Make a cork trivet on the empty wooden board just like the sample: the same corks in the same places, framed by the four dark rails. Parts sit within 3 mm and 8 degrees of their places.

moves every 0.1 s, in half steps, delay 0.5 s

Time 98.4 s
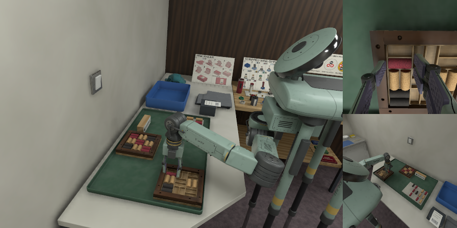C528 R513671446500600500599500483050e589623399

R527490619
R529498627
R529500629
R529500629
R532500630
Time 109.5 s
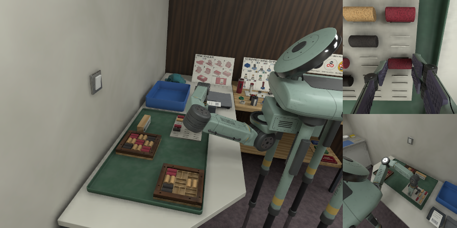C528 R553673550500600500598500482044e536612461

R496452480
R492446457
R487458419
R484478389
R479492374
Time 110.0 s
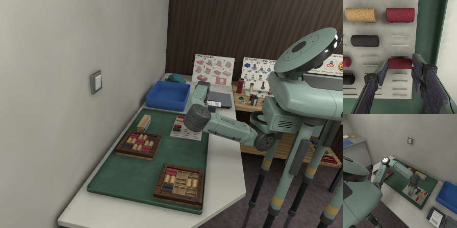C528 R553670550500600500598500482043e536612461

R481500369
R481502369e576536383
R481502369e596518389
R481500371e610508399
R481500369e620504411
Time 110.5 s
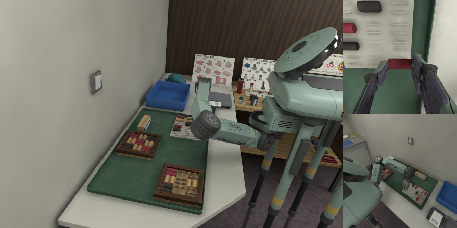C528 R550660531499600501598501482043e543611444

R481502369e627496426
R481500369e626496441
R480500367e624490455
R479502370e608498468
R479500370e598492480
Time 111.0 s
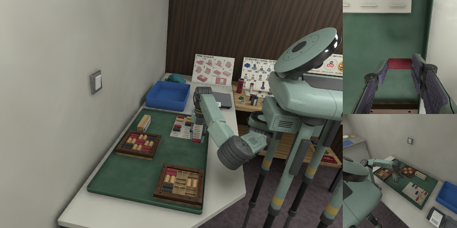C528 R545660496500600501598501482043e565618413

R481500371e579500488
R480500367498498500500e574490495
R479504370e561488499
R480504380
R483506393
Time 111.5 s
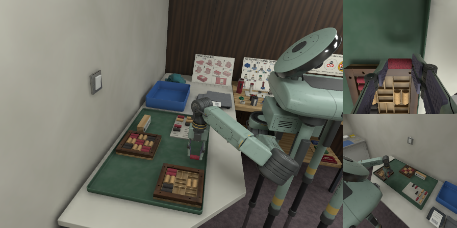C528 R539660461500600501598500482043e598618398

R487510417
R490512443
R495508470
hold
hold
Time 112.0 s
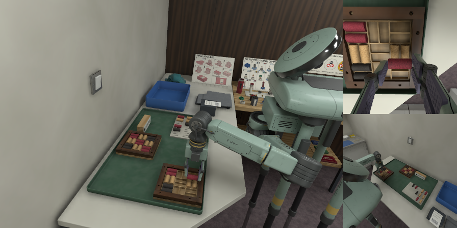C528 R534661428500600501599500483043e616618396

hold
R498518500
R498534500
R500538500
R500530498
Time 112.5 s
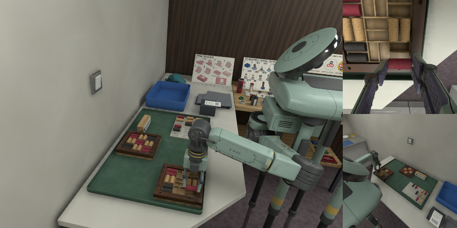C528 R533662417500600500599500483043e618621395

R500522500
R500514500500500500510
R500506500500500500507
hold
R500500500
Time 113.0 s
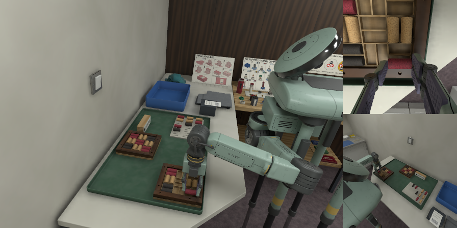C528 R533669417500600500599500483043e618624394

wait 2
R500488500
R501476506
R499468529
R494468560
R491480595
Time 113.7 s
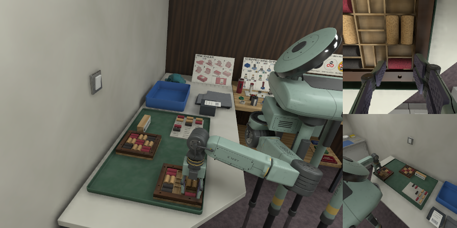C528 R533671417500600500599500483050e618625394

R491492619
R491498630
R490498636
R490500636e418464529
R491500632e413462538
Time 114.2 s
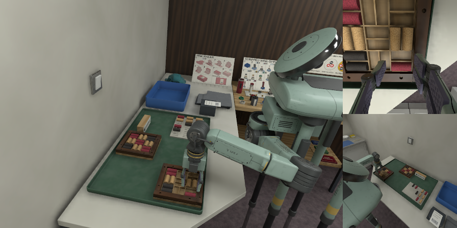C528 R532665424500600500599500483050e616622395

R491500630e403480540
R489500632e390502544
R489502634502502500500e388498557
R489500634e386504567
R491500632e390510577
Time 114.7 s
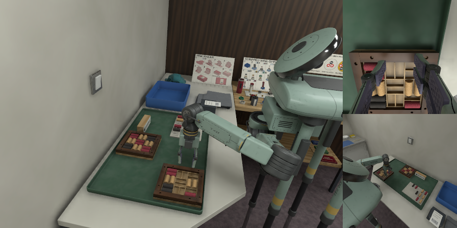C528 R530664458500600499599500483050e597613400

R489502630e402500587
R489500634e408498598
R489498632e411514603
R489500634e420514612
R489502630
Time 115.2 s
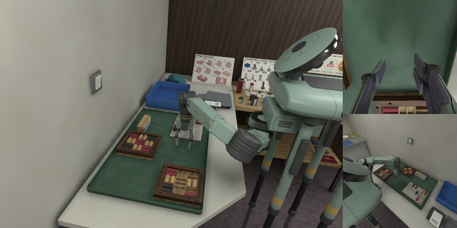C528 R527664493500600499598499482050e568610414

R489502622
R490502605
R492506583
R494506560
R497504529
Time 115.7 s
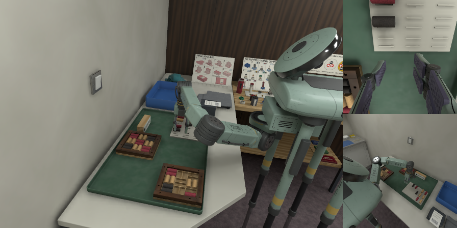C528 R524664529501600499598499482050e544612441

hold
R498500498
hold
hold
hold
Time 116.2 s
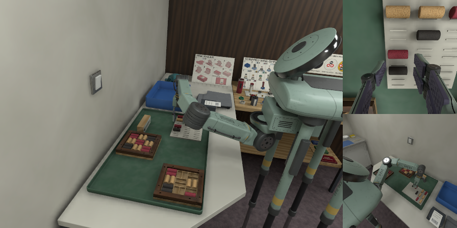C528 R522665554501600499598499482050e535611466

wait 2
R498500498
hold
R500500500
hold
R500508500
R500522500
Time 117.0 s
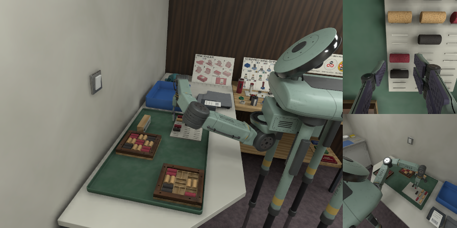C528 R522665555500600500598500482050e535611466

R500532500
R500532500
R500524500
R500512500
R500506500500500500489
R500502500
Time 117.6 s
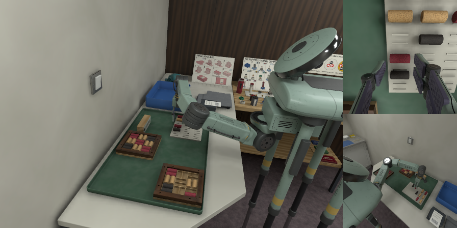C528 R522667555500600500598500482050e535612466

R500498500
hold
hold
hold
hold
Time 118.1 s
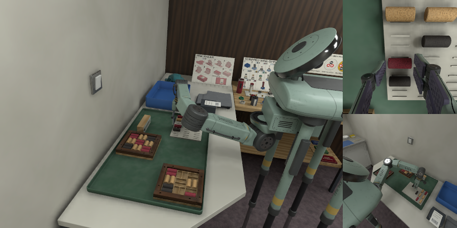C528 R522673555500600500598500482050e534614466

hold
R500486500
R501468496
R502452479
R502446457
R506458420
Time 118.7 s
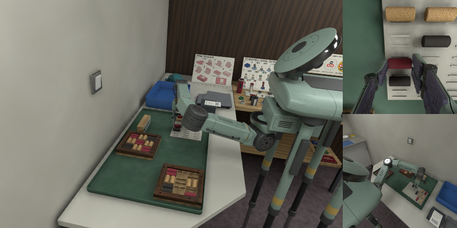C528 R522673555500600500598500482043e534614466

R511478390
R512492372
R511498368
R511500370
R512500372
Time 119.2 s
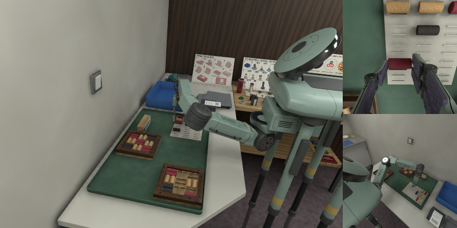C528 R522662549500600500598500482043e536610462

R512502372
R511502370
R511500368
R511500370e606506424
R511502370e612498435
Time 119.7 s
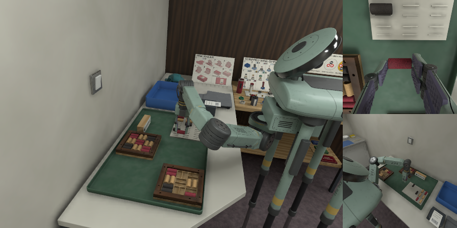C528 R526660515500600501598500482043e550612432

R511502370e614494447
R509502370e612496457
R511500368e606502467
R511500370e602490480
R510500374e587496486
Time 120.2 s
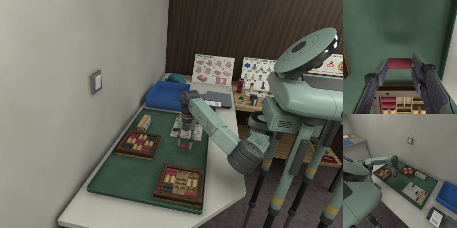C528 R529660480500600501598500482043e574618408

R509502382e571508489
R508506395e562494497
R506510418498498500500e547486502
R504510444e529496501
R501506471
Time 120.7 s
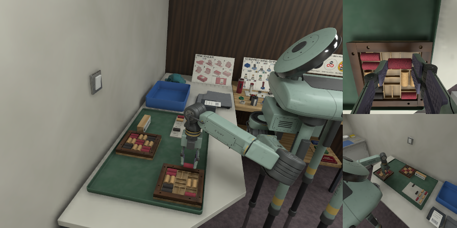C528 R532660446500600501598500482043e603617397

R501502492
R500500500
hold
R500504500
R500518500
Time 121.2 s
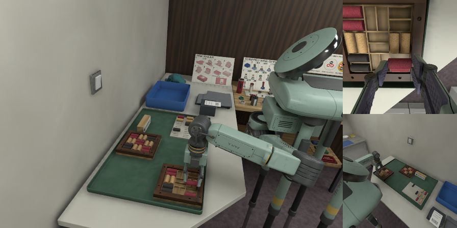C528 R534662423500600500599500483043e618617396

R500532500
R498534502
R500530500
R500522500
R500514500500500500510
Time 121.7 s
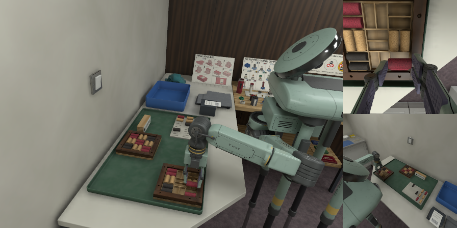C528 R534663423500600500599500483043e618617396

R500506500500500500507
R500502500
hold
hold
hold
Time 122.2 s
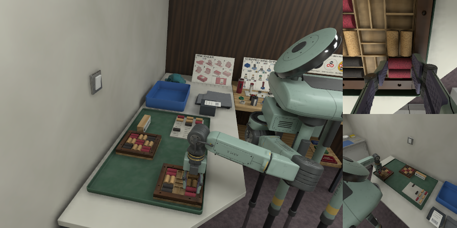C528 R534671423500600500599500483043e619621395

R500488500
R499476506
R497468529
R494468560
R490480593
R486492616
R486498626
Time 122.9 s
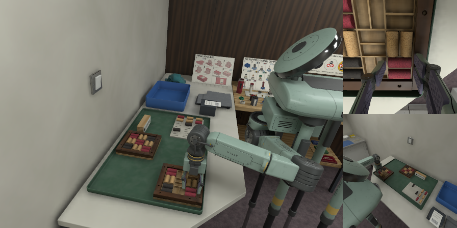C528 R534670423500600500599500483050e619621395

R485500633
R487500630
R485500631e392498534
R486500628
R486500628e391504550
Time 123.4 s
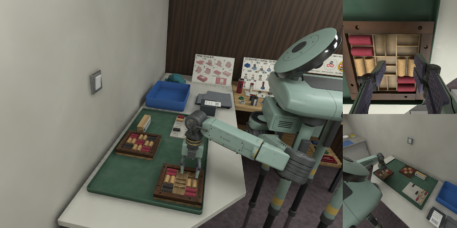C528 R532664442500600499599500483050e609615397

R486500628e389508561
R484502629e395498574
R485500631e393510584
R485500631502502502500e399516593
R484502627
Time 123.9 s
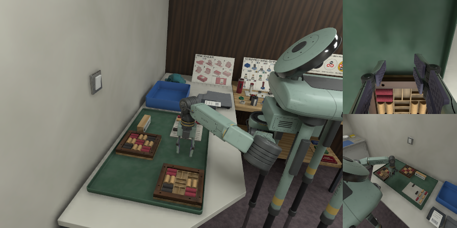C528 R528664477500600499599499483050e583610406

R486500626
R487500618
R488502604
R490506581
R492506556
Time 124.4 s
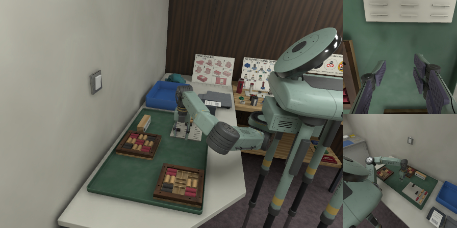C528 R524664512500600499598499483050e554611427

R495504529
R497502507
hold
hold
R500514500
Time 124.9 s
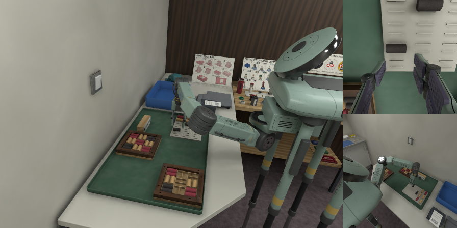C528 R521665541500600499598499482050e539609453

R500530500
R500534500
R498528500
R500518498
R500510500500500500489
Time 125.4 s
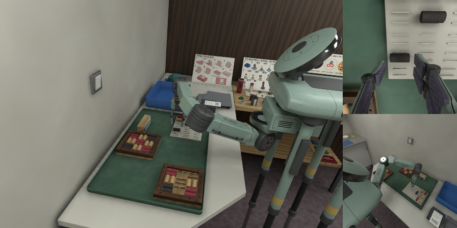C528 R520665545500600500598500482050e538609457

R500502500
hold
hold
hold
hold
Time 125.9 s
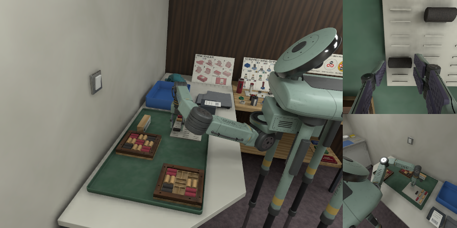C528 R520672545500600500598500482050e537612456

hold
R500484500
R499466496
R503450481
R507446458e514500463
R512460421e520522429
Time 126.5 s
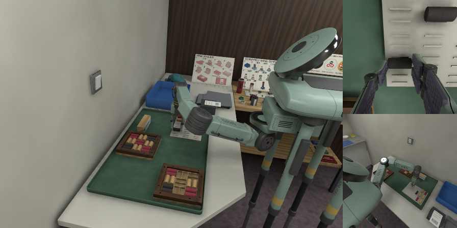C528 R520673545500600500598500482043e537612456

R517480389e537522402
R520492374
R521498370e574504389
R521500370e583506394
R521500370
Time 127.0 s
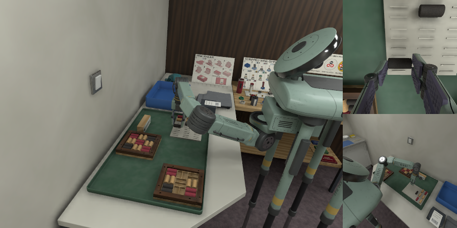C528 R521663541499600500598501482043e539610452

R520502373
R521502370e601520417
R521500370e615502429
R522500372e624490441
R520502372e619502450
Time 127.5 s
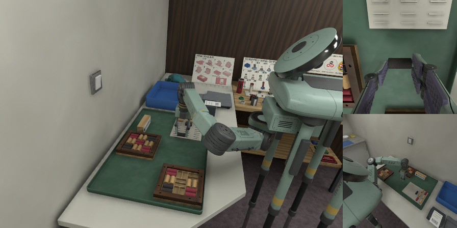C528 R526660508499600501598501482043e556614424

R520502372e618496465
R518504383e603498475
R518504395e584508483
R514510418e565504490
R508512444e549486499
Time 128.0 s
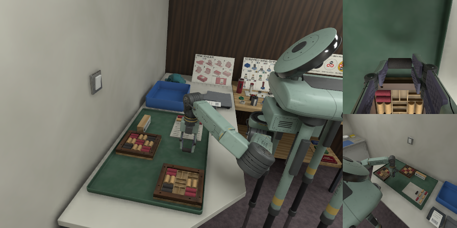C528 R532660474499600501598501482043e584618402

R505508471e527482503
hold
hold
hold
R498516500500498500500
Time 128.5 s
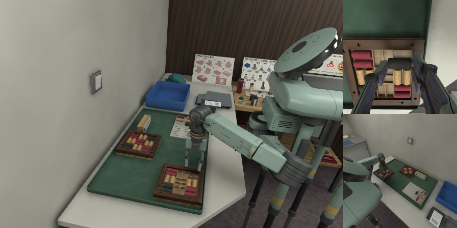C528 R536661445500600501598500482043e610619396

R498532500
R498538500
R500532500
R500520500
R500512500500500500510
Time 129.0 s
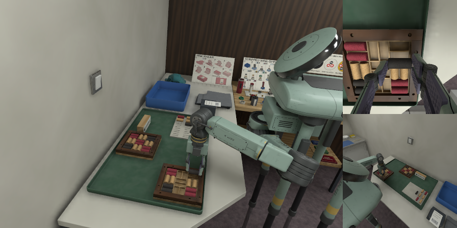C528 R537662441500600500598500482043e614617396

R500506500500500500507
hold
hold
hold
hold
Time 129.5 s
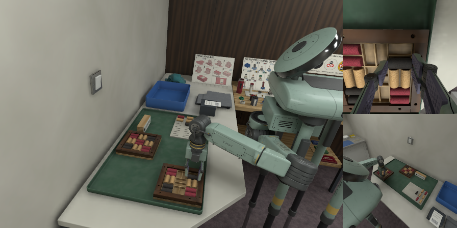C528 R537670441500600500599500483043e613621395

R500488500
R501476506
R501470530
R502470559
R502480593
R501490618
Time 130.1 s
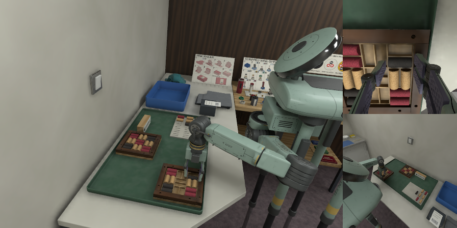C528 R537671441500600500599500483050e613621395

R503498628
R503500630e398486533
R503500630e388494543
R501500632502502500500e375508551
R503500630e381498564
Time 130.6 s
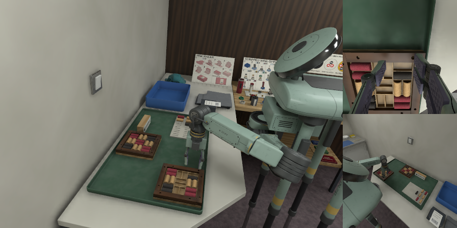C528 R537664456500600500599500483050e607615397

R503502631e382502578
R503502628e390504589
R501500630e398500600
R501500630e404508609
R503500630e417506616
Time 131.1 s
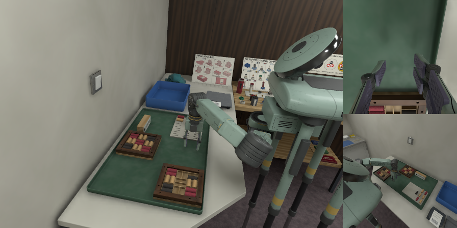C528 R538664491500600499598500482050e579610408

R503500630e434496620
R503500628e439514623
R501502618e449522615
R500504604
R499504584
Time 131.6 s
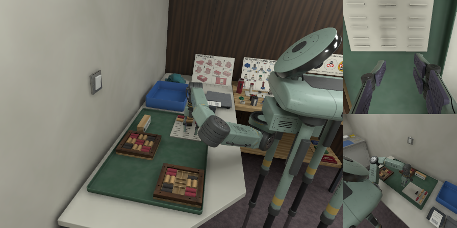C528 R538664526500600499598499482050e549610434

R498506559
R497506529
hold
hold
hold
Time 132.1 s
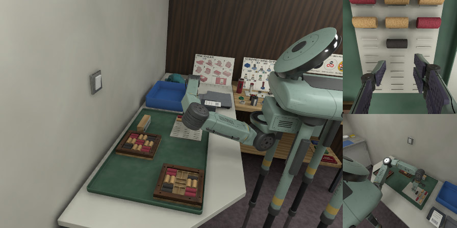C528 R539664557501600499598499482050e535612466

R500514500
R500530500
R500534500
R500526500
R500518500
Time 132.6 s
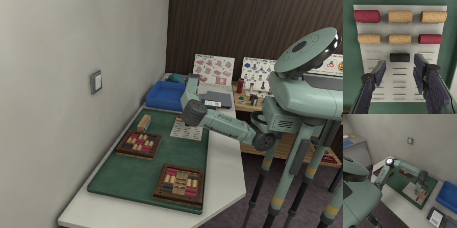C528 R539665563500600500598500482050e533612473

R500510500500502500489
hold
hold
R500498500
hold
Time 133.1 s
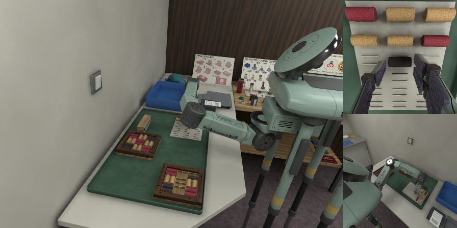C528 R539672563500600500598500482050e532615473

hold
hold
hold
hold
R500484500
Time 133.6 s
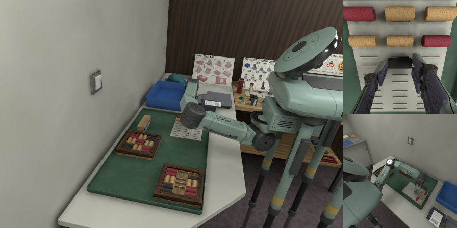C528 R539673563500600500598500481043e532615473

R500468498
R501452482
R500446457
R498458421500498500500
R497476391
R498492374
R499500372
R498502374
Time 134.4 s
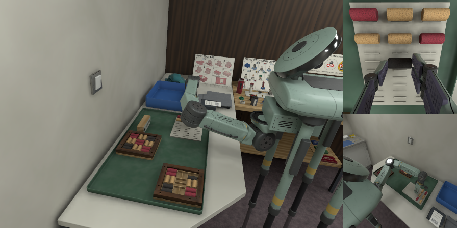C528 R539666561500600500598500481043e533612472

R498502374
R497500370e574526389
R497500372e593508394
R499502372e600510403
R499502372e612500413
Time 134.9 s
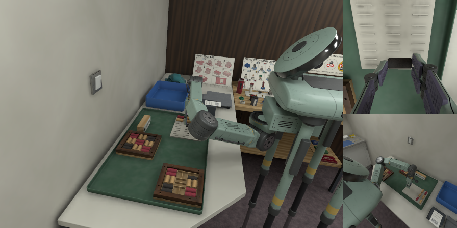C528 R539660533499600501598501482043e542613444

R497500372e620494424
R497500372e625490437
R497502372e621496450
R497502372e617494463
R499502382e595508473
